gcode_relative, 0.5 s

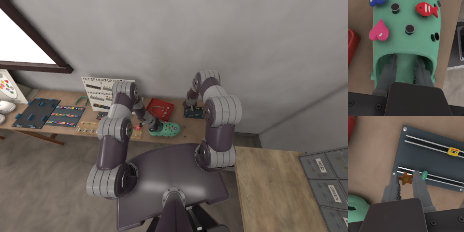R 478 -243 95, 16 -2 -99, 13 -99 4, 24. L 376 7 51, -13 -40 -91, -95 30 0, 30. Base. Head -13 61. Camera 7 -15 900, 47 -11 -87, -23 -97 0

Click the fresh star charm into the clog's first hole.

T1 G91 G1 X-34.9 Y51.0 Z16.1 A-4.4 B-5.6 C20.0 S0.1
